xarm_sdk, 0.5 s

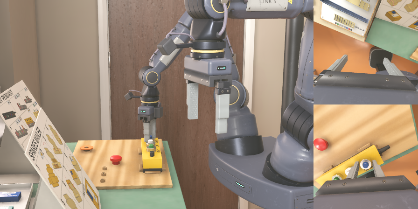R 300 -364 76, 0 0 -100, -68 -73 0, 41. L 449 369 318, 0 0 -100, 0 -100 0, 110. Base. Camera 841 1131 523, -35 -92 -20, -93 36 0
right.set_servo_cartesian([300.2, -363.7, 75.6, -180.0, 0.1, -43.0])
right.set_gripper_position(316)
left.set_servo_cartesian([449.3, 368.6, 317.6, 180.0, 0.1, 0.0])
left.set_gripper_position(850)
base.move(0.0, 0.0, 0.0)

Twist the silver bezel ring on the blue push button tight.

right.set_servo_cartesian([300.3, -364.0, 75.9, -180.0, 0.2, -19.2])
right.set_gripper_position(16)
left.set_servo_cartesian([449.3, 368.6, 317.5, 179.9, 0.2, 0.0])
base.move(-0.2, -0.1, 0.0)
